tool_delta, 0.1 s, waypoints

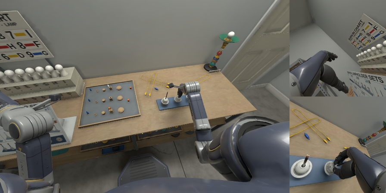R 259 607 460, 0 100 -1, 27 0 96, 9, tips 16 34 124, 23 57 124, 7 59 126, -10 42 56, -22 41 51. L -521 318 195, -76 62 19, 54 77 -36, 96, tips 15 12 123, 21 -106 124, 4 -106 125, -13 -107 122, -28 -104 102. Base. Head -11 54. Camera 711, 0 81 59, 100 0 0

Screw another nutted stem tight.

R500502500499500469502t500500500i500500500m500503500r500499502l500499501 L500500500 B500501500 E497500
